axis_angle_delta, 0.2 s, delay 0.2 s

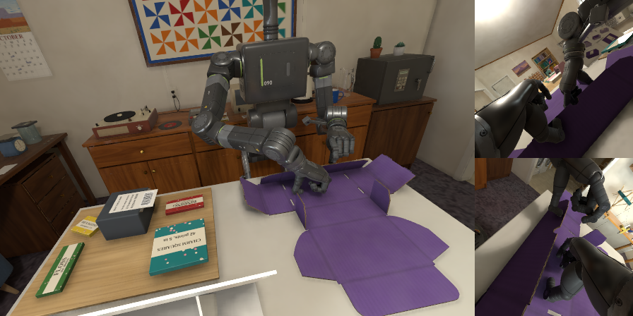R 514 -41 -1, 1 0 -100, 4 100 0, 29, tips 15 16 107, 16 78 107, 7 44 74, -10 40 66, -21 39 59. L 485 42 70, 55 -26 -79, -72 34 -61, 27, tips 16 -18 106, 16 -78 107, 6 -44 74, -10 -40 66, -22 -39 60. Base. Camera 1023 -313 458, -87 9 -49, 16 98 -10

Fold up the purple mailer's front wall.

right position: -0.2 -0.2 -0.8; rotation: -0.93 0.33 0.19 0.9; gripper: 3.1; thumb: 0.1 -0.1 0.1; index: -0.1 0.3 0.2; middle: 0.0 0.0 0.0; ring: 0.0 0.0 0.0; little: -0.1 0.0 0.0
left position: 2.2 0.1 -2.8; rotation: 0.44 0.90 0.00 9.3; gripper: 2.9; thumb: -0.2 0.2 0.0; index: 0.0 -0.1 0.1; middle: 0.0 0.0 0.0; ring: 0.1 0.0 0.0; little: 0.0 0.0 0.0
base: 0.0 0.0 0.0
